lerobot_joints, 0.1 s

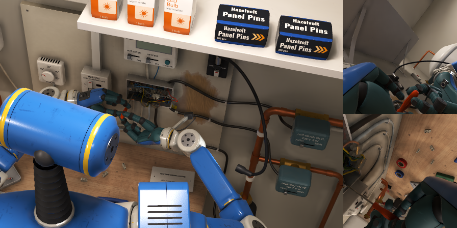R joints 21 46 -25 103 113 -42 124, 579 -80 294, 36 82 44, 7 44 -89, 0, tips 15 37 124, 16 57 125, 7 44 63. L joints 43 16 -23 65 131 -65 -91, 604 -74 299, 2 -91 -42, 7 42 -91, 14, tips 15 -26 124, 15 -68 126, 6 -43 70. Torso joints 752. Camera -590 -215 1515, 70 0 -71, 6 -100 6
{"right_j1.pos": 21.1, "right_j2.pos": 45.9, "right_j3.pos": -24.9, "right_j4.pos": 103.4, "right_j5.pos": 112.7, "right_j6.pos": -41.8, "right_j7.pos": 123.7, "right_grip.pos": 0, "right_thumb_x.pos": 14.9, "right_thumb_y.pos": 37.0, "right_thumb_z.pos": 123.9, "right_index_x.pos": 16.0, "right_index_y.pos": 56.8, "right_index_z.pos": 125.0, "right_middle_x.pos": 6.9, "right_middle_y.pos": 44.3, "right_middle_z.pos": 63.0, "left_j1.pos": 43.2, "left_j2.pos": 16.1, "left_j3.pos": -22.9, "left_j4.pos": 64.7, "left_j5.pos": 131.1, "left_j6.pos": -65.3, "left_j7.pos": -90.7, "left_grip.pos": 15, "left_thumb_x.pos": 15.2, "left_thumb_y.pos": -26.1, "left_thumb_z.pos": 124.0, "left_index_x.pos": 15.0, "left_index_y.pos": -67.7, "left_index_z.pos": 125.6, "left_middle_x.pos": 6.1, "left_middle_y.pos": -43.5, "left_middle_z.pos": 70.3, "t1.pos": 752.3}

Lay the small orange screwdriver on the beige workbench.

{"right_j1.pos": 20.3, "right_j2.pos": 46.3, "right_j3.pos": -24.9, "right_j4.pos": 104.8, "right_j5.pos": 112.4, "right_j6.pos": -41.3, "right_j7.pos": 124.2, "right_grip.pos": 0, "right_thumb_x.pos": 17.1, "right_thumb_y.pos": 54.6, "right_thumb_z.pos": 116.7, "right_index_x.pos": 19.0, "right_index_y.pos": 39.6, "right_index_z.pos": 118.1, "right_middle_x.pos": 6.8, "right_middle_y.pos": 44.3, "right_middle_z.pos": 62.9, "left_j1.pos": 42.2, "left_j2.pos": 16.5, "left_j3.pos": -23.0, "left_j4.pos": 66.4, "left_j5.pos": 130.9, "left_j6.pos": -64.9, "left_j7.pos": -90.2, "left_grip.pos": 15, "left_thumb_x.pos": 15.4, "left_thumb_y.pos": -26.2, "left_thumb_z.pos": 124.0, "left_index_x.pos": 14.9, "left_index_y.pos": -67.2, "left_index_z.pos": 125.6, "left_middle_x.pos": 6.4, "left_middle_y.pos": -43.5, "left_middle_z.pos": 71.9, "t1.pos": 752.3}
